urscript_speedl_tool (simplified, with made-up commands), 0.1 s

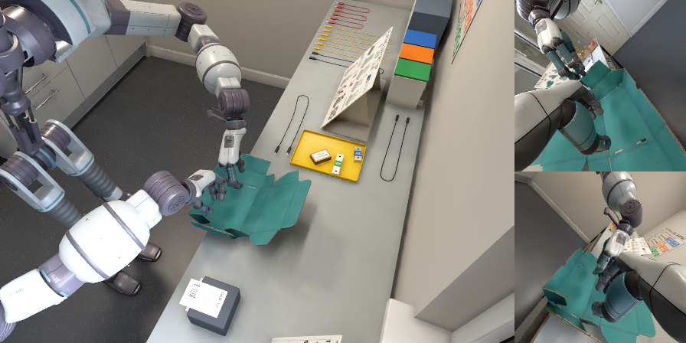R -147 931 609, 26 97 -3, 37 -7 93, 26, tips 22 35 153, 30 80 154, 6 83 154. L -78 1001 763, 25 96 -13, 24 7 97, 50, tips 22 -23 153, 30 -93 155, 6 -93 155. Base. Camera 1878, -1 79 61, 100 1 0

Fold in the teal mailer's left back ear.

right: speedl(in_tool([0.000, 0.000, 0.000, 0.00, 0.00, 0.00]), a=5)
right: rq_move(194)
right: set_thumb([0.000, -0.029, -0.003])
right: set_index([0.000, 0.031, -0.002])
right: set_middle([0.000, 0.000, 0.000])
left: speedl(in_tool([-0.017, 0.099, -0.004, 0.08, 0.29, -0.64]), a=5)
left: rq_move(149)
left: set_thumb([0.000, 0.000, 0.000])
left: set_index([0.000, 0.000, 0.000])
left: set_middle([0.000, 0.000, 0.000])
set_base([0.000, 0.000, 0.00])
